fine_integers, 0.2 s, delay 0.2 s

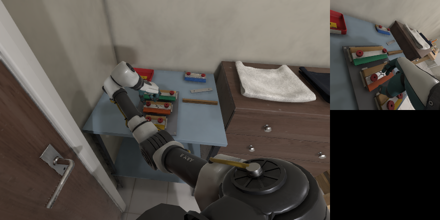R 555 -368 89, 0 1 -100, -13 -99 0, 37, tips 15 20 124, 24 72 125, 6 72 125, -10 40 66, -21 39 60. Base. Head -39 44. Camera 71 -55 611, 53 -45 -72, -63 -77 2
55537,-36782,8890,-31299,2010,73,3701,1459,2032,12400,2372,7233,12514,636,7232,12475,-991,4011,6581,-2103,3919,5962,0,0,0,-6883,7714

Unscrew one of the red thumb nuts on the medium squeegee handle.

57508,-37083,8365,-31122,4287,57,3705,1474,2039,12402,2368,7295,12501,635,7309,12484,-999,4015,6575,-2073,3924,5971,-5,7,-1,-6862,7719
